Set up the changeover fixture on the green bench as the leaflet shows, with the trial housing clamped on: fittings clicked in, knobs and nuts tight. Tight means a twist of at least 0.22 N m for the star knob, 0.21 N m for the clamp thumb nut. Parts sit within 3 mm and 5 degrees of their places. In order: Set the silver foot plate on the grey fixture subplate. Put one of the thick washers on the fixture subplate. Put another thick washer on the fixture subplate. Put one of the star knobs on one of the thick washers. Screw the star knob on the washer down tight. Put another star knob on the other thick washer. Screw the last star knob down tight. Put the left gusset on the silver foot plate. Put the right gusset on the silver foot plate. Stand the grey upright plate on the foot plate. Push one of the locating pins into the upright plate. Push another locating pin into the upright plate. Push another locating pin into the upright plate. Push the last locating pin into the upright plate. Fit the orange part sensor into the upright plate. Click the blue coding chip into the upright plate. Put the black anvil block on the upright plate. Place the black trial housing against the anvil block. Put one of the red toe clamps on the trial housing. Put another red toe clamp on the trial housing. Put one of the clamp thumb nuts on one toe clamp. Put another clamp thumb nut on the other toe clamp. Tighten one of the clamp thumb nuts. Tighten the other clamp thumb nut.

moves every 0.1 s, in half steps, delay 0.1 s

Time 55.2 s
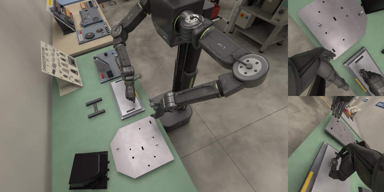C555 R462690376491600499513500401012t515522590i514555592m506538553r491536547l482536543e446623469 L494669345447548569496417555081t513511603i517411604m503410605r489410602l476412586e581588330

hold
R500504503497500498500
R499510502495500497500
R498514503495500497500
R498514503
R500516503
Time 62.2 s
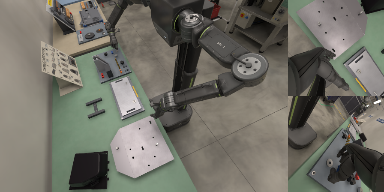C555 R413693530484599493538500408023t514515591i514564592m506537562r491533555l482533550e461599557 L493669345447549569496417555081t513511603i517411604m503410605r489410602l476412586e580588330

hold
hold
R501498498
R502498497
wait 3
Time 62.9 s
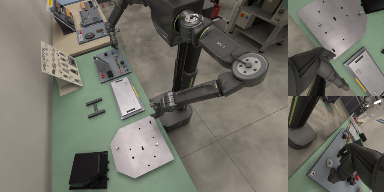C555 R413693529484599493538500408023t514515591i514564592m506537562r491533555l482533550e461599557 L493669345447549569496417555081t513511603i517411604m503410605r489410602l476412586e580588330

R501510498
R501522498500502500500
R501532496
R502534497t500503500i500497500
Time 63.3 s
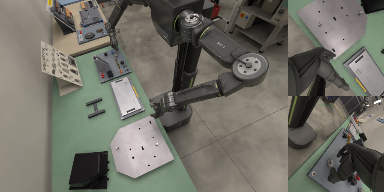C555 R413695529484599493538500407023t514515591i514564592m506537562r491533555l482533550e460600556 L493669345447548569496417555081t513511603i517411604m503410605r489410602l476412586e580588330

R502532497t500505500i500495500
R503528500i501495500e501524491
Ri501495500e501518496
R502508501t501502500i501495500
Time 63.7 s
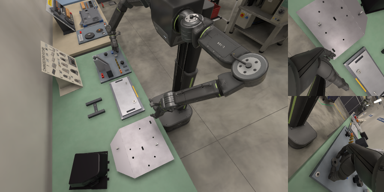C555 R412700528485599493537499407017t514519591i514559591m506537562r491533555l482533550e459604554 L493669345447549569496417555081t513511603i517411604m503410605r489410602l476412586e580588330

Rt501502500
Rt500503500i500496501
Rt500503500
Rt500500499i500499500
Rt500502499i500497499m500500498r500501498l501500498
Rm500500497r500500497
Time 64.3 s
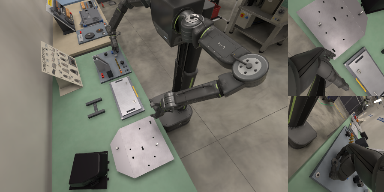C555 R413701528484599493537499407013t514521590i515555591m506537562r491534555l482533550e459605554 L494669345447548569496417555081t513511603i517411604m503410605r489410602l476412586e580588330

R502500501t501504499i501496499
R502494501m500500497r500500498l500500498
R502486501r500500498
R502480501i500495499m500500497r500500498l500500498
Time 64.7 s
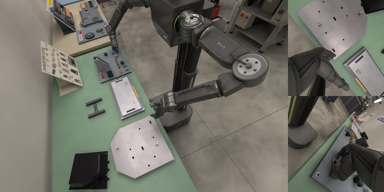C555 R413700528484599493537500407012t514522590i515555591m506537558r491534552l482533547e459605554 L493669345447548569496417555081t513511603i517411604m503410605r489410602l476412586e580588330

R502466501t500504499i501493498r500500498l501501498
R503448500
R508436486m500500498r500501498l500501498
R512430462
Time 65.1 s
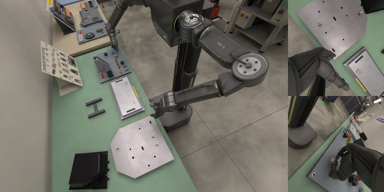C555 R412694528484599494537500407011t515522591i515555592m506537556r492534550l482534545e461601556 L493669345447548569496417555081t513511603i517411604m503410605r489410602l476412586e580588330

R521442432
R530462403m500501498r500501499l500501499
R536480383
R539488373
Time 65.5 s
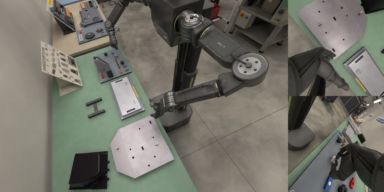C555 R416686517484599494537500407012t515522591i515554592m506537553r492535548l482535543e465596560 L494668345447548569496417555081t513511603i517411604m503410605r489410602l476412586e580588330

R539492369
R541492370r500501499
R540494371
R542492372
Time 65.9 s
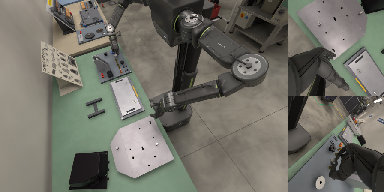C555 R422685495484599494537500407012t515522591i515554592m506538553r492536548l482535543e462597558 L493669345447549569496417555081t513511603i517411604m503410605r489410602l476412586e580588330

R540492371
R541492370e448514449
R541492370e442510439
R540492371e439510430
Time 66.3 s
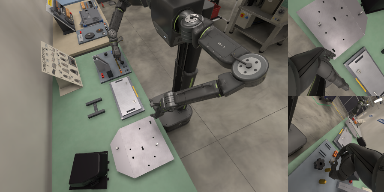C555 R429684474484599494537500407012t515522591i515554592m506538553r492536547l482535543e455600552 L493669345447549569496417555081t513511603i517411604m503410605r489410602l476412586e580588330

R540492371e440510423
R540494371
R542494372
R542492372
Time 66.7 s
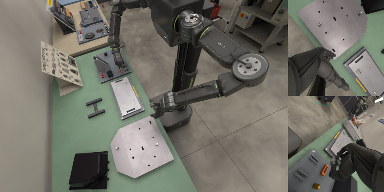C555 R435683452484599494538500407012t515522591i515554592m506538553r492536547l482535543e445602539 L493669345447549569496417555081t513511603i517411604m503410605r489410602l476412586e580588330

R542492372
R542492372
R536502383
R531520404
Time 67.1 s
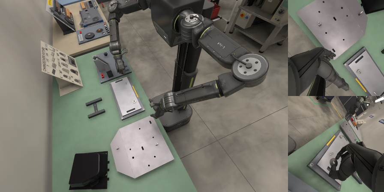C555 R441682430484599494538500407012t515522591i515554592m506538553r492536547l482535543e438606523 L493669345447548569496417555081t513511603i517411604m503410605r489410602l476412586e580588330

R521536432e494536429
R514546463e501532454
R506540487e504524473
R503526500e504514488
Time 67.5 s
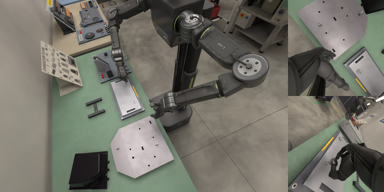C555 R445688419484599494538500407011t515522591i515553591m506538553r492536547l482535543e436612510 L494669345447548569496417555081t513511603i517411604m503410605r489410602l476412586e581588330

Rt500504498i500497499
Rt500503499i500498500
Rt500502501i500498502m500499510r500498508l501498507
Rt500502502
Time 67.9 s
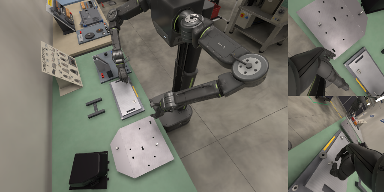C555 R445690419484599494537500407002t515528589i516548589m506538553r492536547l482535543e437614509 L494669345447548569496417555081t513511603i517411604m503410605r489410602l476412586e580588330

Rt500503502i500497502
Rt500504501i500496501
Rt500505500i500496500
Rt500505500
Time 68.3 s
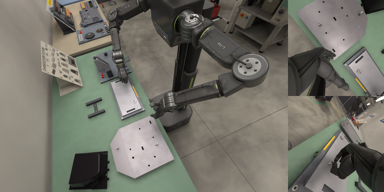C555 R445691419484599494537500407000t515531591i516544592m506537562r492534555l482533550e437614509 L494669345447548569496417555081t513511603i517411604m503410605r489410602l476412586e580588330

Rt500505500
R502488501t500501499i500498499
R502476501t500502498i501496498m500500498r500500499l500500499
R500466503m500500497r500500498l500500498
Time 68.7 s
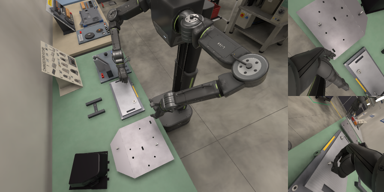C555 R445690419484599494537500407000t515534591i516544592m506537562r492534555l482533550e437614509 L494669345447548569496417555081t513511603i517411604m503410605r489410602l476412586e580588330

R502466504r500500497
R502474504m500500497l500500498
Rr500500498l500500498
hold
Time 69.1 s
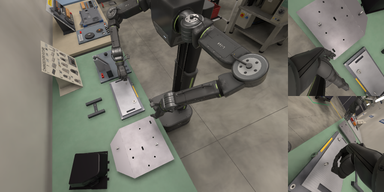C555 R445685419484599493537500407000t514534591i516542592m506537559r492534552l482533548e436611510 L494669345447548569496417555081t513511603i517411604m503410605r489410602l476412586e580588330

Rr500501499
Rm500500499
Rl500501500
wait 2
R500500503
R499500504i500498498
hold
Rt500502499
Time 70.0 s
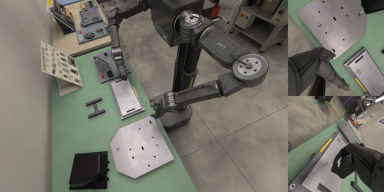C555 R445685419484599494537500407000t514534591i516542592m506537557r492535551l482534546e436611510 L494669345447548569496417555081t513511603i517411604m503410605r489410602l476412586e580588330

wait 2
Rt500501499i500499500
Rt500494506i498508508m500500501
Rt498480513i496526515m500500502r500499501
Rt498465514i496540512m499501503r500500502l500500501
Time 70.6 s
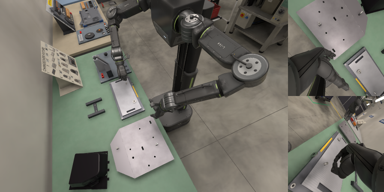C555 R444685419484599494537500407000t514530594i515547596m506537558r492535551l482534546e436611510 L494669345447548569496417555081t513511603i517411604m503410605r489410602l476412586e580588330

Rt499466507i498535503l501499502
Rt500475500i501520498m500500503r500500502l500499503
Rt500487497i501508497
Rm500499502r500500502
